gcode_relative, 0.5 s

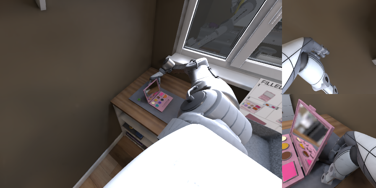R 481 -574 816, -34 32 -88, 69 73 0, 10, tips 17 32 122, 18 70 123, 6 47 80, -11 43 71. L 451 425 1299, 89 -39 -23, -35 -92 18, 104, tips 9 10 133, 25 -112 135, 6 -113 135, -11 -113 131. Base. Head -44 48. Camera 110 -55 1452, 48 -46 -75, -69 -72 0

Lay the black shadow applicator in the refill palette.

T1 G91 G1 X0.0 Y0.0 Z0.0 A0.0 B0.0 C0.0 S1.3
T1 M100 (thumb) 1.6 6.4 -0.1
T1 M100 (index) 1.3 -6.8 -0.4
